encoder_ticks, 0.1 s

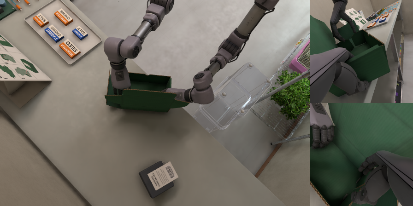R joints 54 -18 47 13 -79 -40, 674 -9 943, -8 -2 -100, 59 81 -6, 55, tips 15 12 124, 24 82 125, 5 82 125, -14 81 122, -36 83 109. L joints 19 4 93 45 -85 -41, 546 160 870, -2 -25 -97, -63 75 -18, 18, tips 15 -30 124, 22 -64 125, 5 -63 126, -12 -64 121, -33 -69 110. Torso joints 477. Base. Camera 975 252 1961, -31 -10 -95, -64 76 13
2659,1840,2587,2192,1155,1589,55,15,12,124,24,82,125,5,82,125,-14,81,122,-36,83,109,2264,2093,3110,2555,1083,1587,18,15,-30,124,22,-64,125,5,-63,126,-12,-64,121,-33,-69,110,477,0,0,2048

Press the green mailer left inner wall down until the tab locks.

2708,1880,2505,2311,1141,1554,55,15,11,124,24,82,125,5,81,125,-14,82,122,-35,83,109,2263,2096,3105,2562,1084,1591,17,16,-32,125,22,-64,125,5,-63,126,-12,-63,121,-33,-69,109,477,0,0,2048
